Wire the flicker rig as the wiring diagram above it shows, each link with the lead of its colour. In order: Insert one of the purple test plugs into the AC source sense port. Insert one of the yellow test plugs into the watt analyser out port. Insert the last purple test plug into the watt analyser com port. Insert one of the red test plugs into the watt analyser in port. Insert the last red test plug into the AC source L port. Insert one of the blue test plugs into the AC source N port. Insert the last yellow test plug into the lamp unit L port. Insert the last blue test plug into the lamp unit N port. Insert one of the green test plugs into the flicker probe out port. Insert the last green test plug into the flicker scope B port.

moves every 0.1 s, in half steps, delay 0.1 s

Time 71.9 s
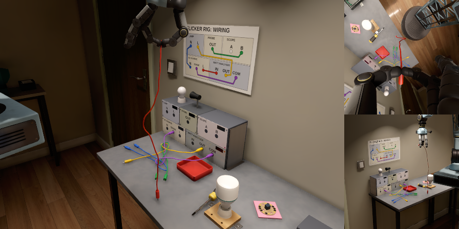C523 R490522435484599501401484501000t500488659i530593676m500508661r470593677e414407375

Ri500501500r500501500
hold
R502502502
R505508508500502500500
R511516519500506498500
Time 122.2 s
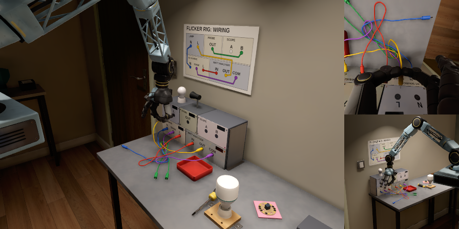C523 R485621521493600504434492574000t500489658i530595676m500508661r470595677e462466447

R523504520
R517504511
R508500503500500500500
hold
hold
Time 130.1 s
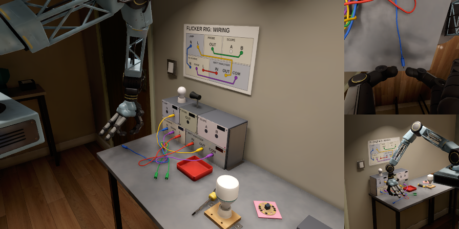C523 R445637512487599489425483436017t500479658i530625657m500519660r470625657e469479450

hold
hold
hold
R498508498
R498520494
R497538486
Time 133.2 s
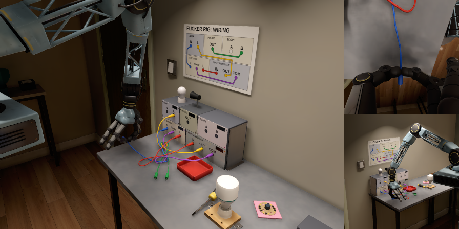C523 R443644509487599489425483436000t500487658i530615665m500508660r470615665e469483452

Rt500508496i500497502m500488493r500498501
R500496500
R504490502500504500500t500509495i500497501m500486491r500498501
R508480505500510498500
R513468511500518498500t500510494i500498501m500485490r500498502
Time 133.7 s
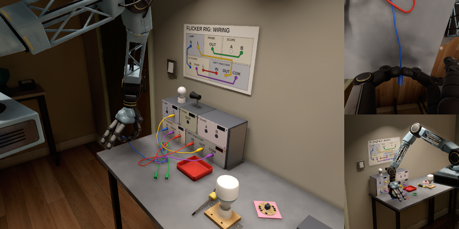C523 R444643509487599489424483437000t500487658i530610668m500508660r470611667e469482452

R517452515500526498500
R523440516502534498500t500511494i500498502m500483489r500497502
R529434520502538496500
R529436520500540496500t500511493i500498502m500482488r500497501
R530444522500542496500
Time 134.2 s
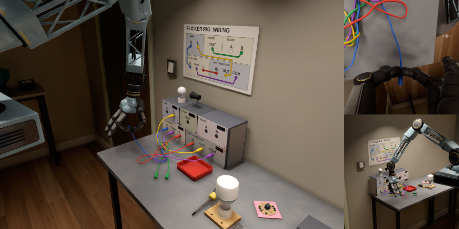C523 R449630513487599493410486459000t500488658i530608669m500508660r470607670e467473448

R530452522500542496500t500512492i500497501m500480487r500498501
R530464522500542494500t500513492i500499500m500479486
R530474524500542494500i500498501r500498501
R530484522500542496500t500514491i500498501m500478485r500498502
R530490522500540496500
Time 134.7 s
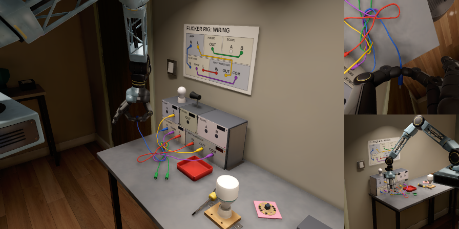C523 R456620519490599497401490494000t500488658i530605671m500508661r470605671e462464446

R529496520498540496500t500515490i500497501m500477483r500498502
R528498524498542494500
R528500524498542494500t500516490i500498501m500475482
R530500522500540494500
R529502520500540496500t500517489i500498502m500474481r500499500
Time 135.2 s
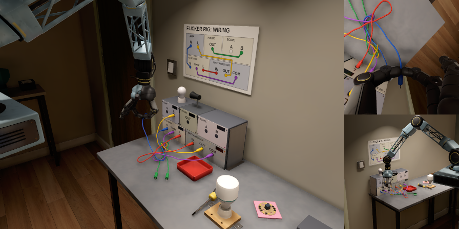C523 R464619525493600499405494530000t500488658i530602673m500508661r470603673e458463450

R530502522498540496500
R528504522498540496500t500518488i500497501m500472479r500498501
R528504522498540496500i500497501r500496502
R527504520498540496500t500518487m500471478
R528502522498540496500t500519487i500498501m500470477
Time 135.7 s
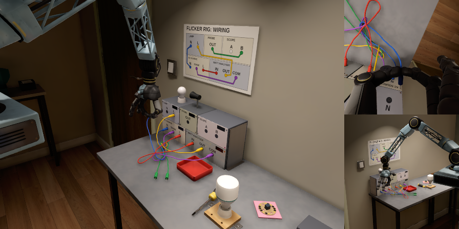C523 R471620530495600499421497561000t500488659i530598675m500508661r470599674e455466455

R530504524498534496500t500519486m500470476r500497501
R534506526498526496500
R534506524498516498500t500520486i500498501m500469476r500498501
R527504520
R515502513
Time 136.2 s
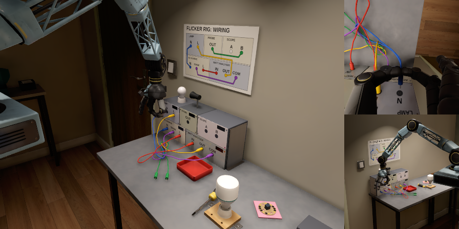C523 R479621536497600498437500578000t500488659i530596676m500508661r470596676e453470460

R506502506
hold
hold
hold
R502498502
R504498504
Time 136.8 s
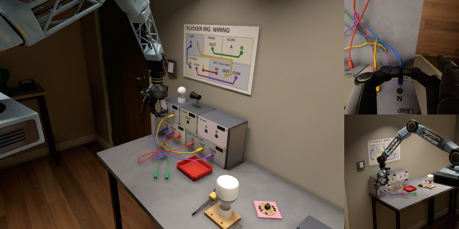C523 R480622537497600498437500578000t500488659i530595676m500508662r470596676e454472461

R506498504
R506498504
R506502504500502500500
R506504506
R508508505
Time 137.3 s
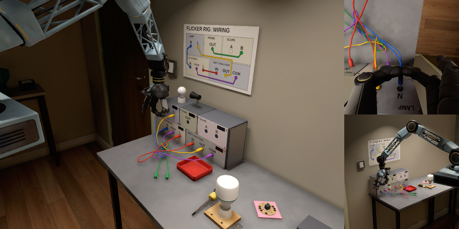C523 R482622538497600498438500578000t500488659i530595676m500508662r470596676e454473461

R509506507
hold
R504500504
R504496504
R504492506500498500500
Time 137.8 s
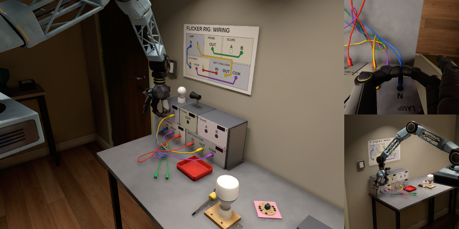C523 R483623539497600498438500578000t500488659i530595676m500507662r470596676e455475462

R506488506502498498500
R507486508502496498500
R511486509502496498500
R513490511502496498500
R515492513504496496500
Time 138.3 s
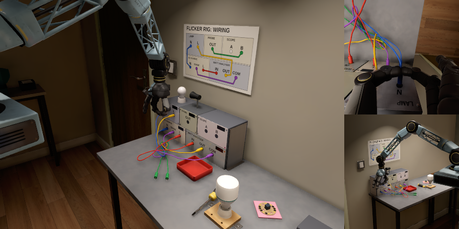C523 R483621540498600498436500577000t500488659i530595676m500507662r470596676e454474462

R517490515
R519490515
R521488517t500521484m500468474r500499500
R521486517
hold
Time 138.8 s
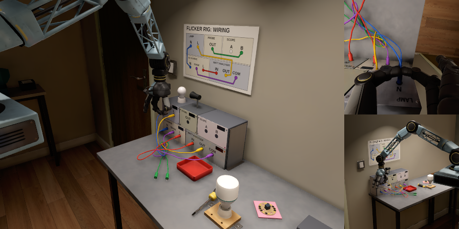C523 R484620541499600499435500576000t500488660i530595676m500507662r470595676e454474462

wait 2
R513494511
R513496511
hold
R513498511
R513500511
R513502511
R509502507
R504500504
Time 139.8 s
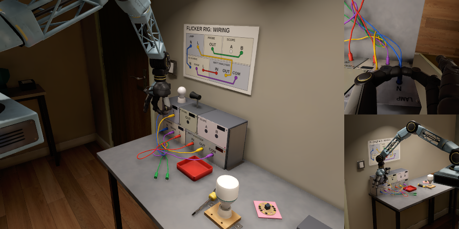C523 R484620541499600499435500576000t500488660i530595676m500507662r470594676e454475462

R502500502
R500500500502498498500
R500500500
hold
hold
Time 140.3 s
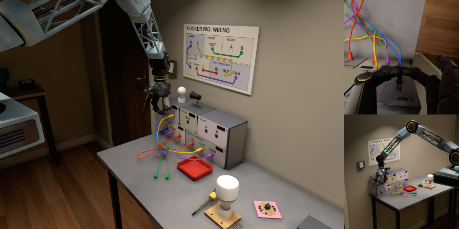C523 R484620541500600499434500575000t500488660i530595676m500507662r470594676e454474462

R509500507
R517500513
hold
R517504513
R515506513
R515508513
